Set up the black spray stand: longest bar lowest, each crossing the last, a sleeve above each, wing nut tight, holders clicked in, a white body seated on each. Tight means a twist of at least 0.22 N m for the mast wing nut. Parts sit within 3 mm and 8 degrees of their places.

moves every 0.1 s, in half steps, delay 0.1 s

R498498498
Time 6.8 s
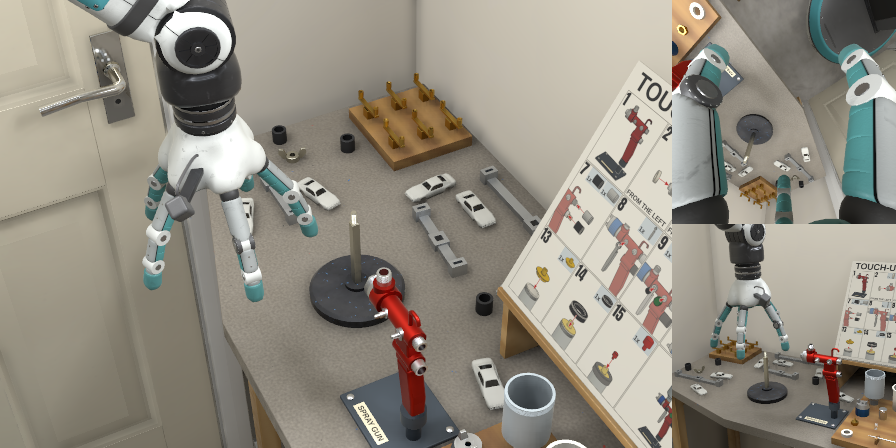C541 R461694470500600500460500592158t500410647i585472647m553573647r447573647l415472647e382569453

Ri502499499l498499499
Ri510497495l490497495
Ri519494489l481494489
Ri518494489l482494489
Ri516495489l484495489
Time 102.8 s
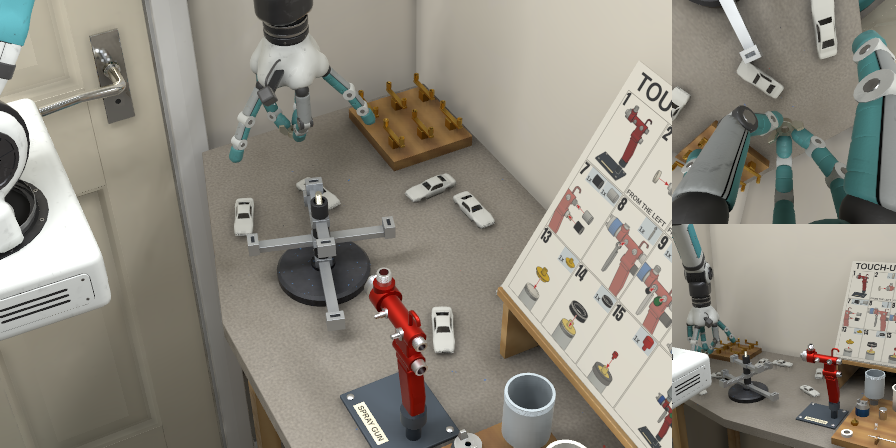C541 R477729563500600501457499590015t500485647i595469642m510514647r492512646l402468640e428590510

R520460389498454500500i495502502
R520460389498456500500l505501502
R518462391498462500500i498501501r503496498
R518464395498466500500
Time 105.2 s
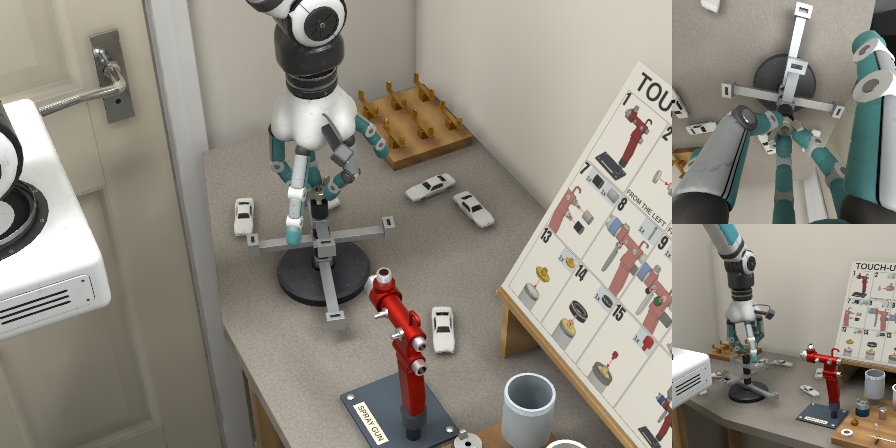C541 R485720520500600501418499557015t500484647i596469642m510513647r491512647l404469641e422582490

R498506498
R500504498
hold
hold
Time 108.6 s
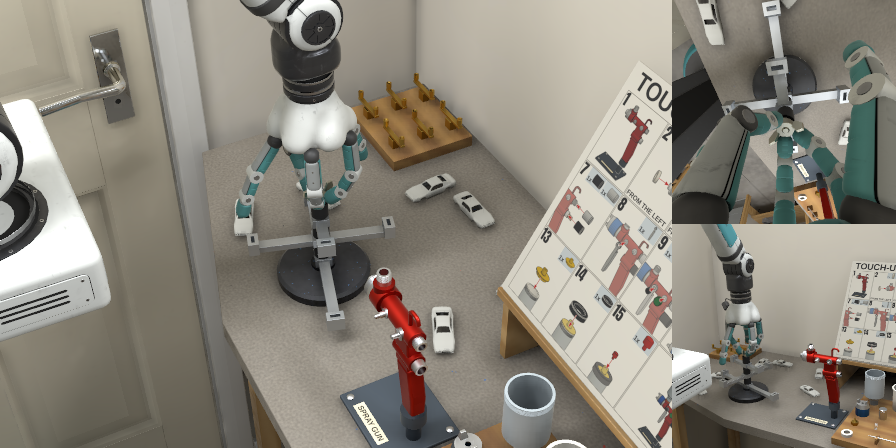C541 R484721520501600499558499418017t500484646i589471645m511515647r492514646l410471645e423583490

Rt500497500m502502500r498502500
Rt500492500i508497496m504505500r495505500l492497496
Rt500490500i513495492m506508500r492509500l487495492
Rt500492500i513496492m504506500r494507500l484494489
Ri513496491l486495489
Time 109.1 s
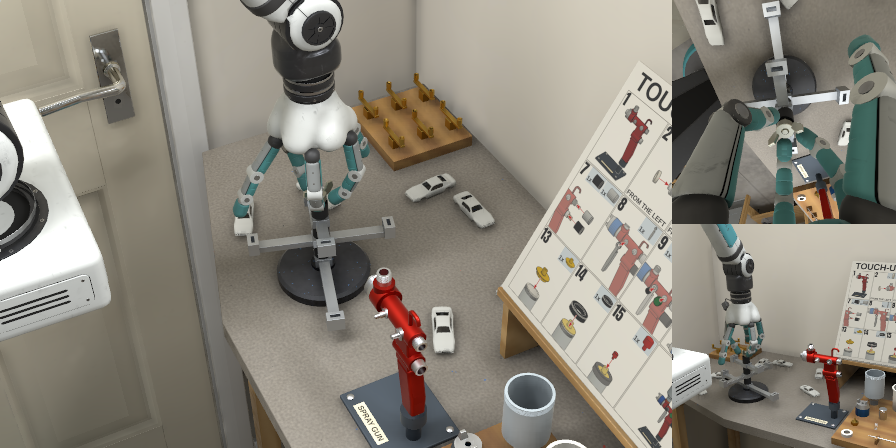C541 R484721520501600499558499419033t500475646i598468640m515520646r486520646l401468640e423583490

Ri510497492r499502501l489497492
R502496498500498500500i509497493l493498494
R520492499502486500500i506498495
R540488500502472500500
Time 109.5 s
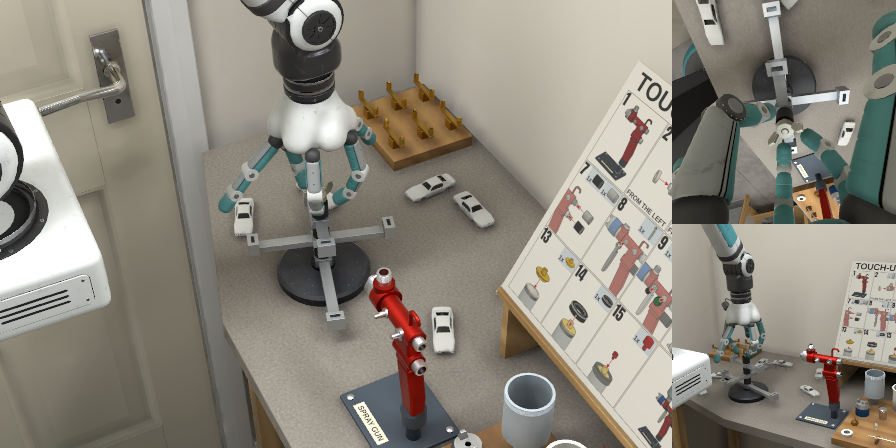C541 R485721520500600499560499420039t500473646i611464631m516522647r484523647l389464630e424583490

R546490497502464500500
R537496490500464502500
R527498480500466500500
R519498475500464498500l499500500
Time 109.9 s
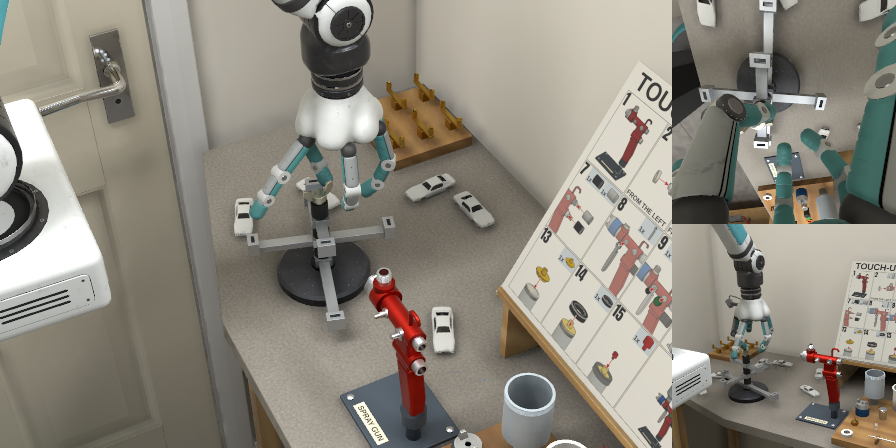C541 R494720519500600500578500438040t500471647i612464629m516522647r484523647l388464629e428585491

R506498470500464498500
R494500470500466500500t500503499
R483500477500466500500
R471500486500464500500t500502500
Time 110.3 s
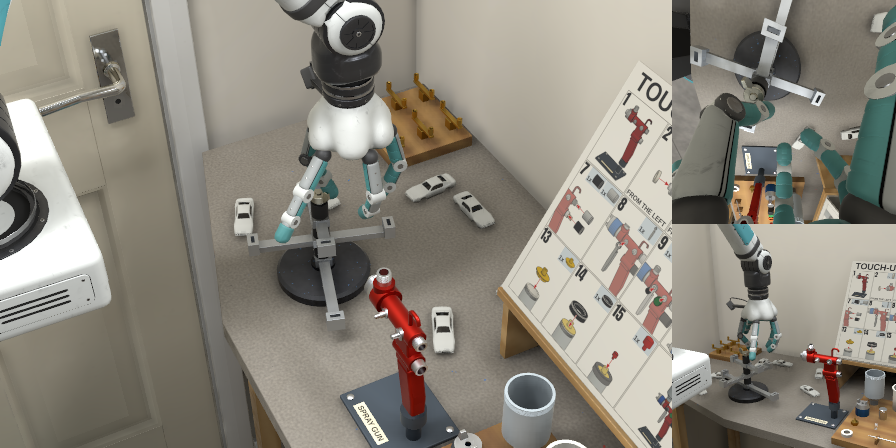C541 R495720514500600500592500461039t500473646i612464629m516522647r484523647l387464629e427584489

R464500498500464500500
R463500510500464500500t500498501
R469500524500464500500
R476500533500464500500t500495502
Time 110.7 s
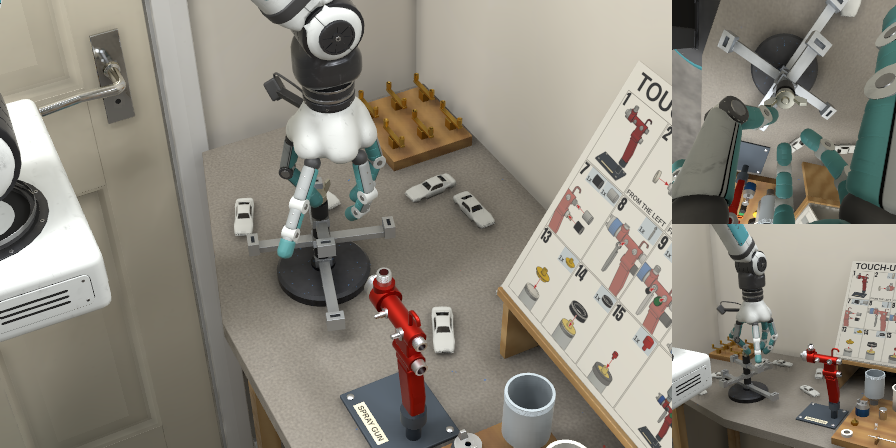C541 R488720514500600500599500487036t500476645i612464629m516522647r484523647l387464629e423582488

R488498541500466500500
R500498542500466500500t500496501
R514498539500464500500t500497501
R522498533500464500500
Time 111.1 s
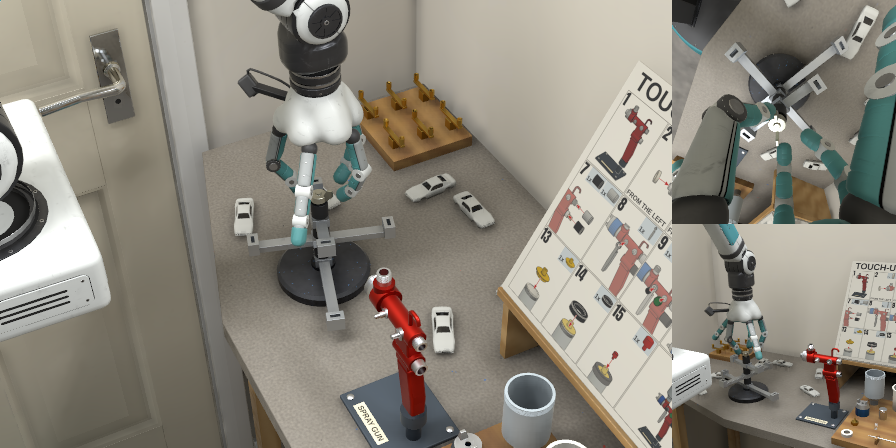C541 R487720523500600500599500515040t500471647i612464629m516522647r484523647l387464629e425583492

R529500520502466500500t500501500
R533500508502466500500
R530498494500466500500t500504498
R523498483500466500500t500505498
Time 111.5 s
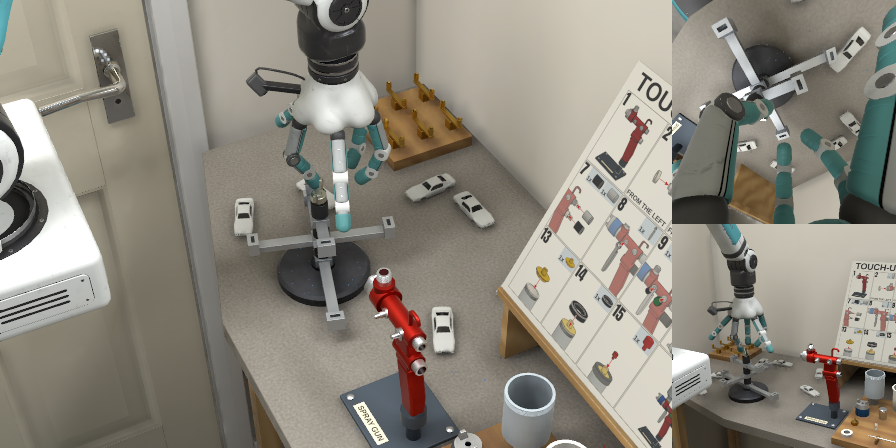C541 R493720528500600500591500541042t500468648i612464629m516522647r484523647l387464629e429586494

R513498475502464498500
R502498468500464498500t500504498
R486500467500464500500
R474500473500464500500
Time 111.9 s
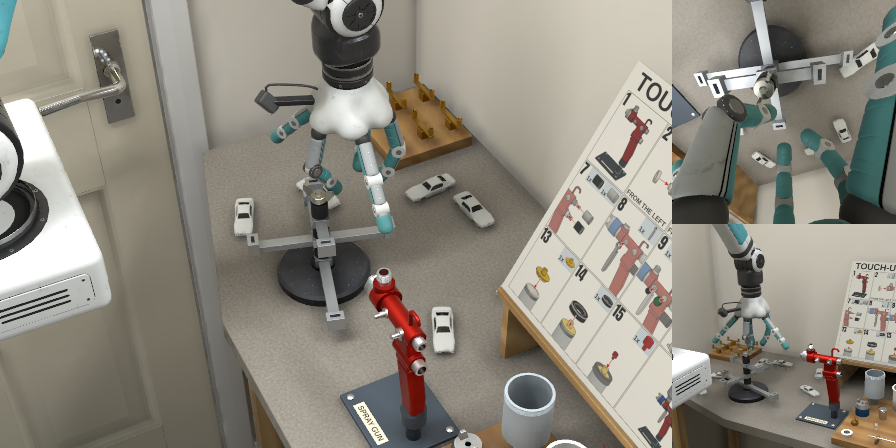C541 R495720523500600500577500564037t500475645i612464629m516522647r484523647l387464629e429585492

R463500482500466500500t500498502
R458500492500466500500t500496502
R456500504500464500500t500495503
R459500516500464500500t500495502
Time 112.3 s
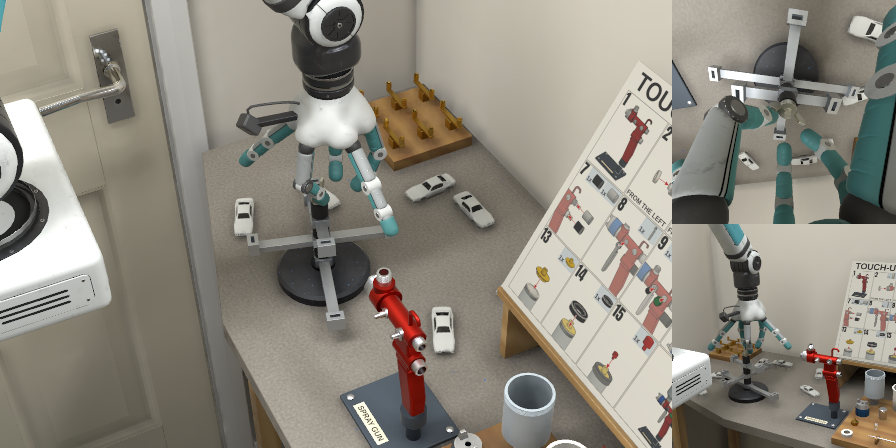C541 R487720520500600500557500582037t500475646i612464629m516522647r484523647l387464629e423583490

R467498528500466500500t500496502
R478498535500466500500
R490498537500466500500
R502498534500466500500t500501499
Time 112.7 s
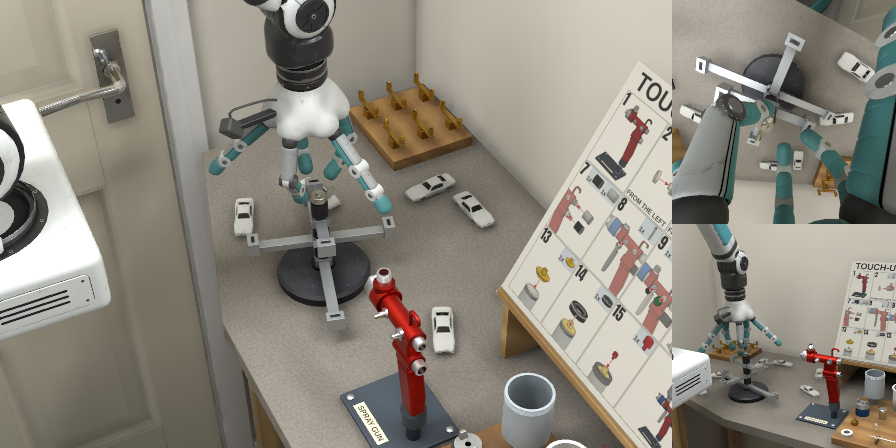C541 R481720527500600500533500594041t500469648i612464629m516522647r484523647l387464629e422583492

R513498525502464500500t500503498
R521498517502464500500t500504498
R526498505500466500500t500505498
R528500492500466500500t500505498
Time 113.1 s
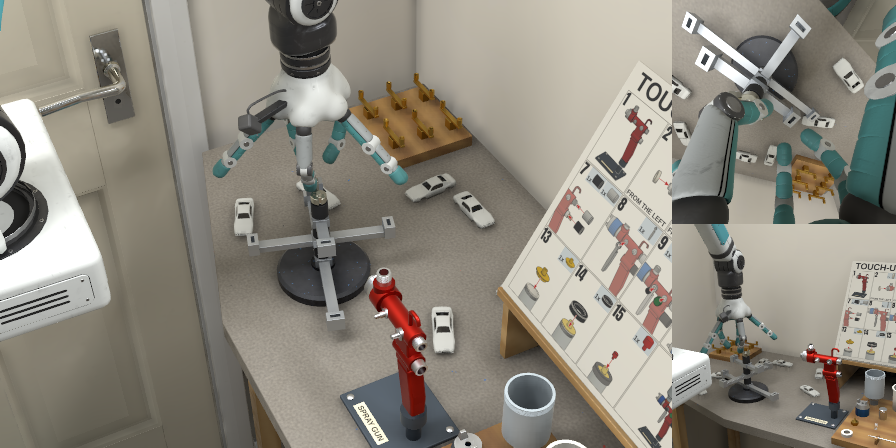C541 R484720532500600500507500600041t500470647i612464629m516522647r484523647l387464629e425584495

R523498479502464500500t500504499
R512500467502464500500
R500500460500464500500t500499501
R488500459500464500500t500497501
